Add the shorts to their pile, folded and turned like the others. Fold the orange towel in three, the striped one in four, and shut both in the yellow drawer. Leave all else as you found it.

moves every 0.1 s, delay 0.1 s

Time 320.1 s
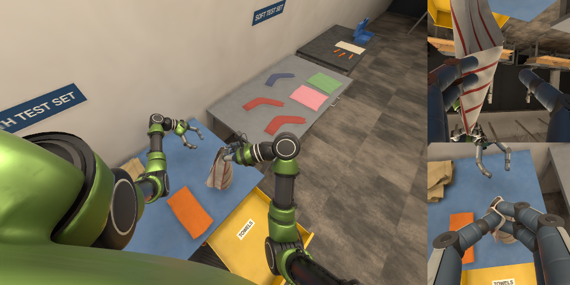C555 R514636338454569555576499565000t500495642i512507645m488505644e555652251 L478682381574550456551500586050t500534646i512467647m488467647e444646306 E520555

hold
hold
hold
hold
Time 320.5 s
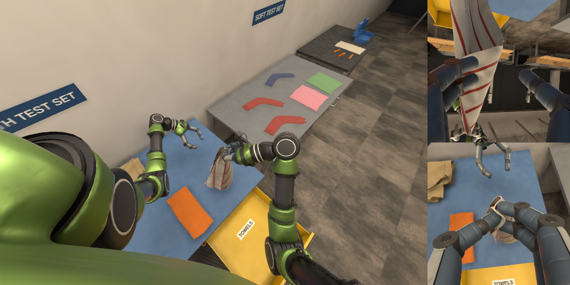C555 R514636338454569555576499565000t500495642i512507645m488505644e555652251 L478682381574550456551500586050t500534646i512467647m488467647e444646306 E520555

hold
hold
hold
hold
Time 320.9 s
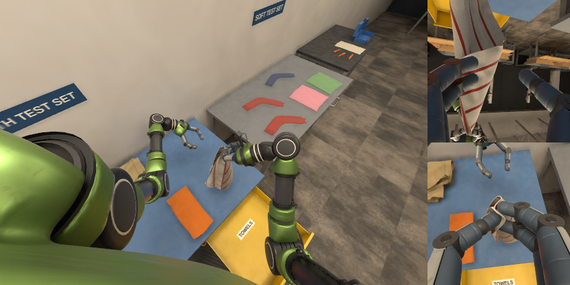C555 R514636338454569555576499565000t500495642i512507645m488505644e555652251 L478682381574550456551500586050t500534646i512467647m488467647e444646306 E520555

hold
hold
hold
hold
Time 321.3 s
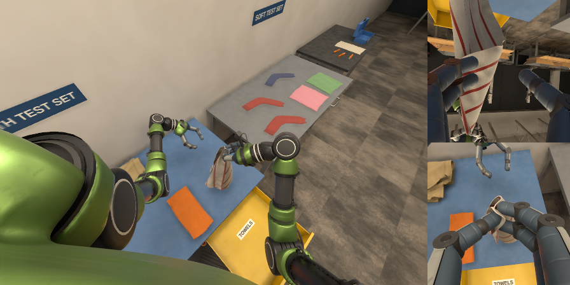C555 R514636338454569555576499565000t500495642i512507645m488505644e555652251 L478682381574550456551500586050t500534646i512467647m488467647e444646306 E520555

hold
hold
hold
hold
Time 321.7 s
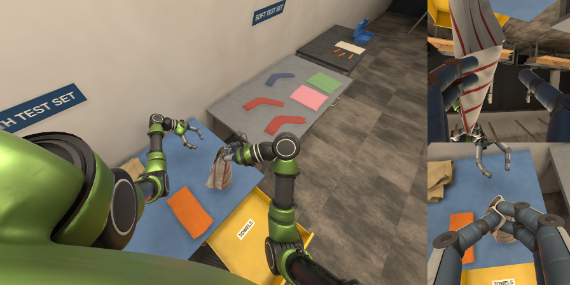C555 R514636338454569555576499565000t500495642i512507645m488505644e555652251 L478682381574550456551500586050t500534646i512467647m488467647e444646306 E520555

hold
hold
hold
hold
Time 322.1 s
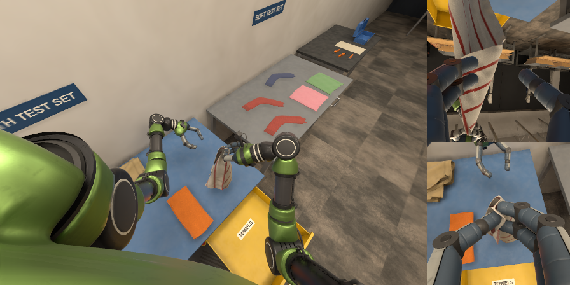C555 R514636338454569555576499565000t500495642i512507645m488505644e555652251 L478682381574550456551500586050t500534646i512467647m488467647e444646306 E520555

R501499499500502500500 L501499498500499500500
R501499499500504500500 L501498497500498499500
R500499500500506500500 L502498496500497499500
R500499499500508500500 L502498495500497499500
R501499500501509500500 L502498495500497499500
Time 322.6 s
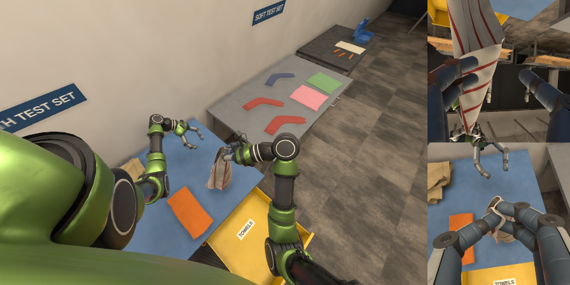C555 R514636338456569557579499562000t500495642i512507645m488505644e555652250 L478681380575550457550500587050t500534646i512467647m488467647e444646304 E520555

R501500500501509500500 L502498494499497499500
R501500500501510500500 L502497494499496499500
R501499500500510500500 L502497494499496499500
R500499500500511500500 L502497494500495499500
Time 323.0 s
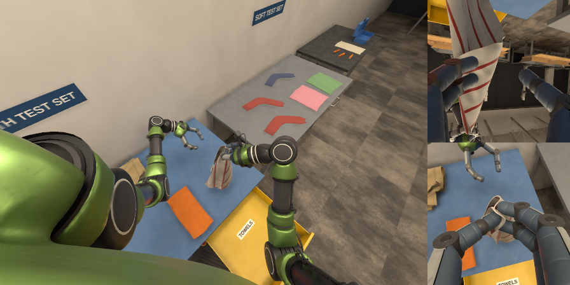C555 R515636339463569562585498553000t500495642i512507645m488505644e555653247 L479681379578548460546500589050t500534646i512467647m488467647e445648301 E520555

R500499501500511501500 L503498494500495498500
R500500501500512500500 L503497494500495498500
R501499501501512500500 L503497493500495498500
R501499501501513500500 L503497493500495498500
